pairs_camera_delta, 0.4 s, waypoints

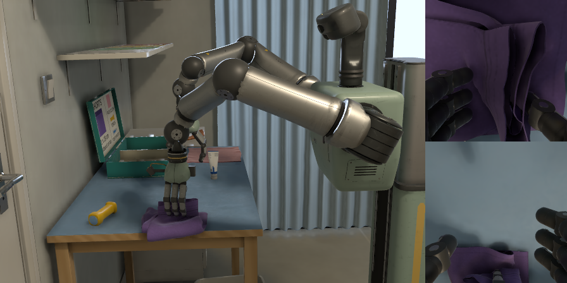R -87 51 1532, 4 97 23, 100 -3 -3, 79, tips 0 -49 145, 23 47 147, 0 48 146, -23 47 147. L -102 202 1368, 2 98 19, 18 -19 97, 47, tips 0 33 145, 23 -31 147, 0 -31 147, -23 -31 147. Base. Camera 1352, -3 -97 -24

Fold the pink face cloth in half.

R: grip=+1 thumb thumb_x=+0 thumb_y=+0 thumb_z=+0 index index_x=+0 index_y=+0 index_z=+0 middle middle_x=+0 middle_y=+0 middle_z=+0 ring ring_x=+0 ring_y=+1 ring_z=+0 | L: position x=+2 y=-3 z=+11 rotation rx=+1.2 ry=+0.0 rz=+0.1 grip=+10 thumb thumb_x=+0 thumb_y=+5 thumb_z=+0 index index_x=+0 index_y=-6 index_z=+0 middle middle_x=+0 middle_y=-6 middle_z=+0 ring ring_x=+0 ring_y=-6 ring_z=+0 | base forward=+0 left=+0 turn_left=+0.0
